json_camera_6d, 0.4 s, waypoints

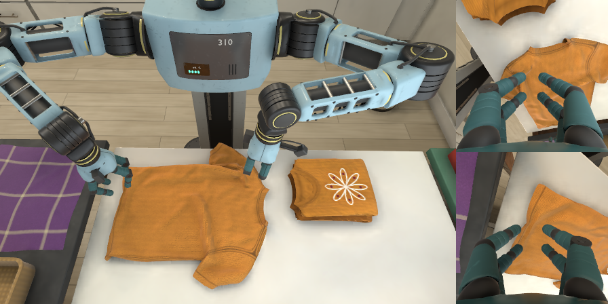R -294 81 750, 14 53 83, 90 -42 12, 32, tips 18 -24 131, 19 24 131, -19 24 131, -19 -24 131. L 71 37 714, -11 55 83, -28 78 -56, 18, tips 18 17 132, 19 -17 131, -19 -17 131, -19 17 131. Base. Camera 749, -1 -54 -84
{"right": {"position": [-0.294, 0.081, 0.750], "rotation": [-0.415, -0.733, 0.539, 0.899, -0.423, 0.116], "gripper": 0.032, "thumb": [0.018, -0.024, 0.131], "index": [0.019, 0.024, 0.131], "middle": [-0.019, 0.024, 0.131], "ring": [-0.019, -0.024, 0.131]}, "left": {"position": [0.071, 0.037, 0.714], "rotation": [0.953, 0.295, -0.067, -0.281, 0.781, -0.557], "gripper": 0.018, "thumb": [0.018, 0.017, 0.132], "index": [0.019, -0.017, 0.131], "middle": [-0.019, -0.017, 0.131], "ring": [-0.019, 0.017, 0.131]}, "base": [0.000, 0.000, 0.000]}

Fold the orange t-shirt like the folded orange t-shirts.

{"right": {"position": [-0.285, 0.055, 0.757], "rotation": [-0.706, -0.560, 0.434, 0.702, -0.635, 0.323], "gripper": 0.032, "thumb": [0.018, -0.024, 0.131], "index": [0.019, 0.025, 0.131], "middle": [-0.019, 0.025, 0.131], "ring": [-0.019, -0.025, 0.131]}, "left": {"position": [0.047, 0.005, 0.746], "rotation": [0.903, 0.389, -0.185, -0.423, 0.724, -0.545], "gripper": 0.023, "thumb": [0.018, 0.021, 0.132], "index": [0.019, -0.021, 0.131], "middle": [-0.019, -0.020, 0.131], "ring": [-0.019, 0.021, 0.131]}, "base": [0.000, 0.000, 0.000]}
